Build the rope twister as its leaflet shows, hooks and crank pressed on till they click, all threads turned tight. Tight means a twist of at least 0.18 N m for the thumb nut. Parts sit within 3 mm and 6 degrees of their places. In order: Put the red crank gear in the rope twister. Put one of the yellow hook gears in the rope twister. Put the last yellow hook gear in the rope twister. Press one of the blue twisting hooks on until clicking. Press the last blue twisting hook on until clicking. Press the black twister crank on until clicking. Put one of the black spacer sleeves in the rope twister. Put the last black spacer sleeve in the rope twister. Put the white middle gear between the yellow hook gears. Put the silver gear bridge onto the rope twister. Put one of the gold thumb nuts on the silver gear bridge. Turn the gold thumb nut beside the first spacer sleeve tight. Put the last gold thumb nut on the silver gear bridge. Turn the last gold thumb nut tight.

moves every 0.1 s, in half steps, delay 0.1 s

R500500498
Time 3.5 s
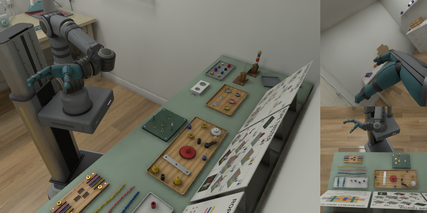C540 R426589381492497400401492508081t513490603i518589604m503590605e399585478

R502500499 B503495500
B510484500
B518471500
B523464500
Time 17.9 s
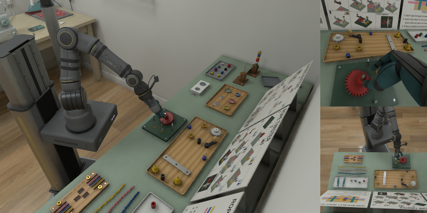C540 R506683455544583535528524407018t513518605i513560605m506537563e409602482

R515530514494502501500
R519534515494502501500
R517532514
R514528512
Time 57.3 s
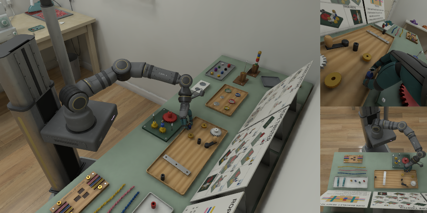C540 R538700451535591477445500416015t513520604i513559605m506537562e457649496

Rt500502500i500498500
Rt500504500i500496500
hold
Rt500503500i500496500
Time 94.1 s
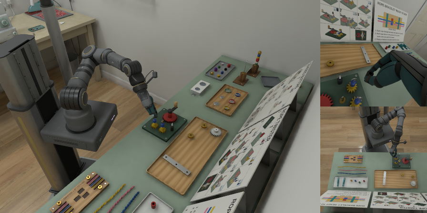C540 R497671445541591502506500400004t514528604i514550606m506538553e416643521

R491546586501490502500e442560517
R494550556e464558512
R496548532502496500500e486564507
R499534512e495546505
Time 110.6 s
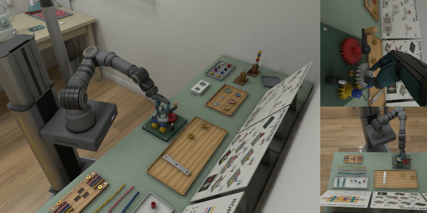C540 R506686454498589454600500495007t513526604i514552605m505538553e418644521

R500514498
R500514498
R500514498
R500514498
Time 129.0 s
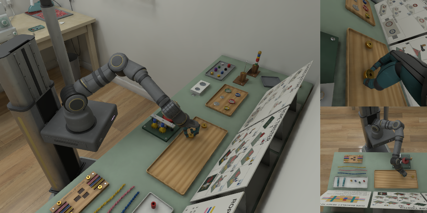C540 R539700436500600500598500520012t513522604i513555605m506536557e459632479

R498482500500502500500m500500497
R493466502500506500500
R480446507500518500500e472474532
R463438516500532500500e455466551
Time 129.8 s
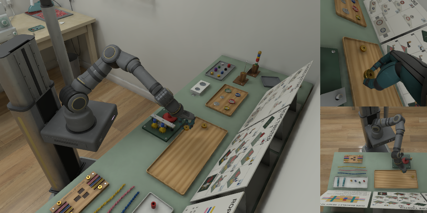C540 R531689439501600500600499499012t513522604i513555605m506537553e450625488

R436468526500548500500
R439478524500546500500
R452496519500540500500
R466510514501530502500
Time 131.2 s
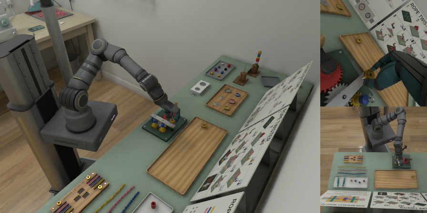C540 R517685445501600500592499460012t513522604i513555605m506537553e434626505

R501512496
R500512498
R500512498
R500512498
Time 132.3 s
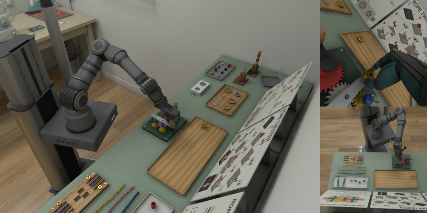C540 R517688445501600501592499460012t513521604i513555605m506537553e435626504

R500502498500528500500
R500502498500540500500e502552535
R500502498500544500500t500508498i501491498
R500502498500534500500t500503499i500497499
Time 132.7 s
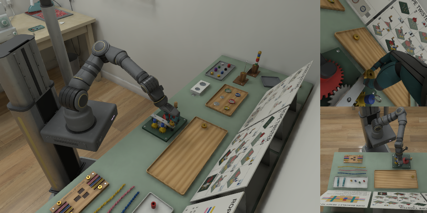C540 R517688445502600501585499447012t513521604i513555605m506537553e435630507

Rt501500500i500501500
Rt501499500i500501500
Rt501498500i500502500
Rt500498500i500502500
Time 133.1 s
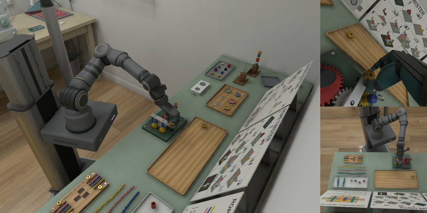C540 R517689445502600501578499438016t513519604i513557605m506537553e436635510

Rt500496500i500506500m500500501
Ri500505500m500499505
Rt500498500m500499506
Rm500499506
Rm499500505
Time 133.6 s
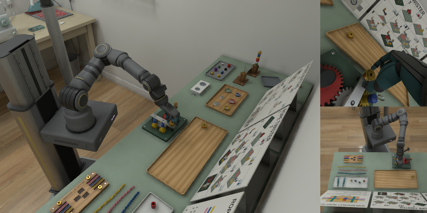C540 R517689445502600501578499438021t513516604i513562605m506536557e436635510

hold
hold
R508502492500500502500
R518502486
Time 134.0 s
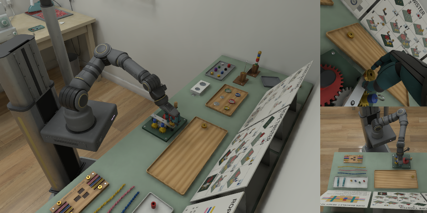C540 R517689445502600501578499438022t513515604i513563605m505536562e436635510

R525504490499500504500
R528502496t500501500
R529500499t501505500
R530500495t502508500
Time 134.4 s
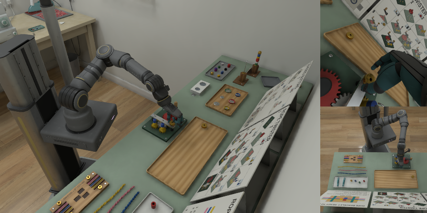C540 R520689444500600500578500438028t511509605i513563605m505536562e439636509

R528500486t502511500
R520500476t501513499
R512500470t499515499
R500500465t496514499
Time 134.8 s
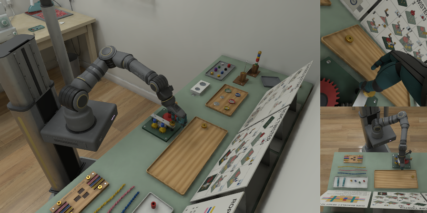C540 R524689443500600501578501438025t518512605i513563605m505536562e442637507

R489500469t493509499
R478500474t491504499
R472500487t492499499
R471500499t495495500
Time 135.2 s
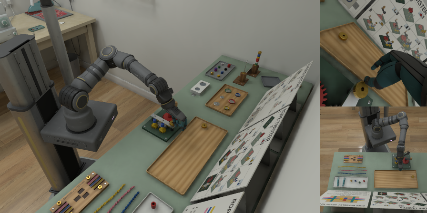C540 R523689438500600500578500438010t513527603i513563605m505536562e443635505

R475500510t497493501e477500517
R481500518t499490502
R489500526t501488502
R499500529t503488502
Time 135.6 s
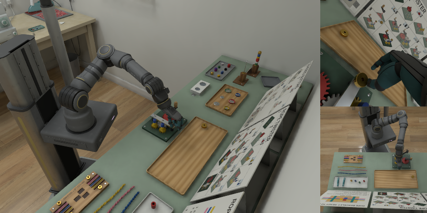C540 R519689439500600500578500438014t507523603i513563605m505536562e440635506

R510500527t505490501
R519500521t507494501
R528500511t509498501
R531500499t509503500
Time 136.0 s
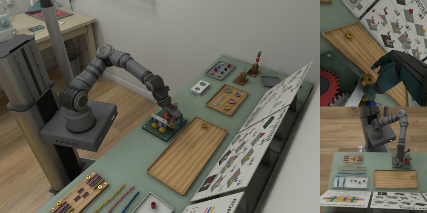C540 R520689443500600500578500438029t508508604i513563605m505536562e439636508

R528500488t507507500
R522500479t505510500
R511500472t501512500
R502498467t498513499
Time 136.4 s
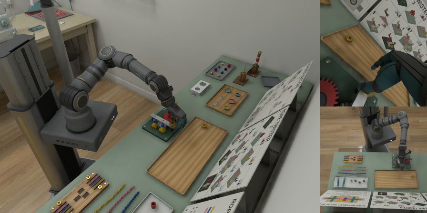C540 R524689443500600500578501438029t519508605i513563605m505536562e442637507

R489500470t496511499
R480500474t492509499
R473500483t490504500e490494506
R470500497t489498500
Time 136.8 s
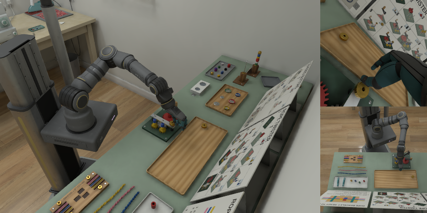C540 R523689439500600500578500438012t520525603i513563605m505536562e443635505

R473500508t490493501
R479500519t493490501
R489502526t496487502
R499502529t500486502
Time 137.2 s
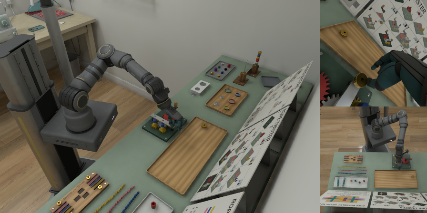C540 R519689439500600500578500438012t508525602i513563605m505536562e441635506

R512502528t503487502
R521500522t507491501
R528500513t509496501
R529500501t511501501
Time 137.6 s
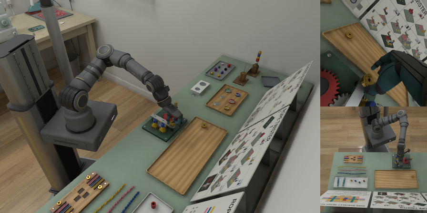C540 R520689443500600500578500438030t505507604i513563605m505536562e439636508

R527500490t510507501
R522498479t508511500
R513498472t504514500
R502498467t500514499
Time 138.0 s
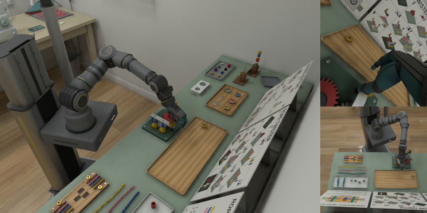C540 R524689443500600500578501438031t519506605i513563605m505536562e442636507

R489500469t498512499e506496493
R480500474t496509499
R473500483t493505500
R470500497t491499501
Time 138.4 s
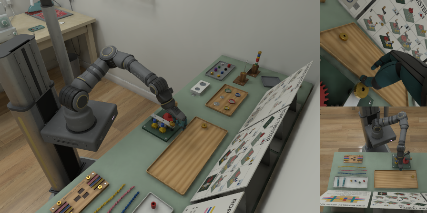C540 R523689439500600500578500438014t523524603i513563605m505536562e443636505

R473500508t490495501
R477502519t488490502
R488502526t490486502
R497502530t495483502
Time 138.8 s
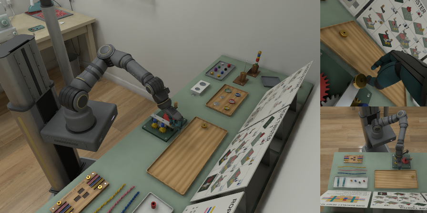C540 R519689439500600500578500438008t509529602i513563605m505536562e441635506

R510502527t500483502
R521502524t504487501
R528500513t507493501
R531500501t510498501
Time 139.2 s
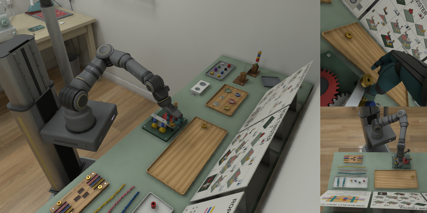C540 R520689443500600500578500438029t502508603i513563605m505536562e439635508

R527500490t512504501
R522500479t511509501
R513500472t507514501
R502498467t503517500e513500489
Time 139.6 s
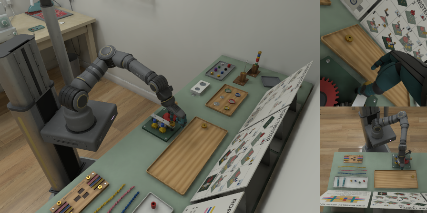C540 R524689443500600500578501438035t517502604i513563605m505536562e442636507

R491500469t499518500
R481500475t494515499
R473500483t490511499
R470498495t488504499
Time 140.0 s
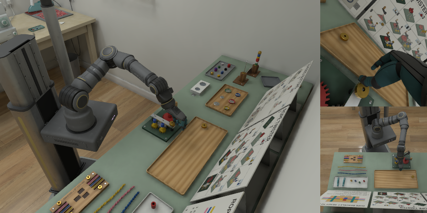C540 R523689439500600501578500437014t524523604i513563605m505536562e443636505

R471500507t490498500
R477500519t491493501
R480500532500500498500t493489502
R480498540t496485503
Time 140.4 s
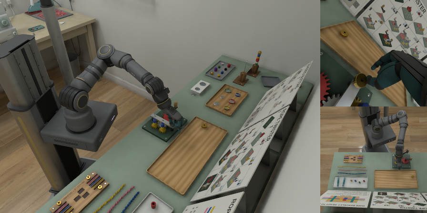C540 R519689439500600500578500438007t510530601i513563605m505536562e440635506

R487498536t501483503
R494498523500498498500t504485502
Rt506494501
Rt505501500
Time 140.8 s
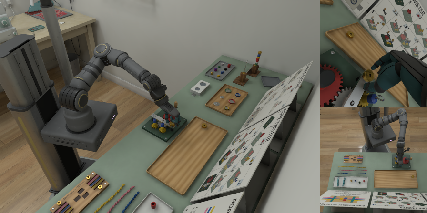C540 R517689445502600500578499438024t508513604i513563605m505536562e436635510

R498500500502500500500t504504500
hold
hold
R511502490500500502500t500501500
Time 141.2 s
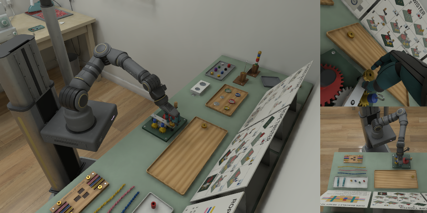C540 R517689445502600501578499438022t513515604i513563605m505536562e435634510

R518504486
R525504490
R527502498
R529500499t501504500
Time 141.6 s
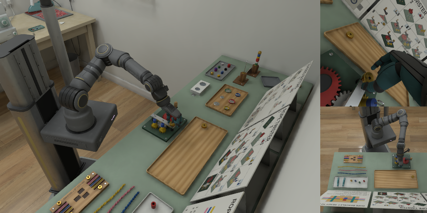C540 R519689444500600501579500438026t511511605i513563605m505536562e438635509

R530500495t502507500
R528500486t502510500
R522502477t501513499e524510487
R512500470t499515499
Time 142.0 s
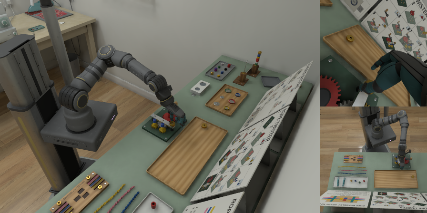C540 R523689444500600501578500438029t516508605i513563605m505536562e441636507

R502500466t496514498
R489500469t493509498
R480500474t491506499
R474500488t493500500
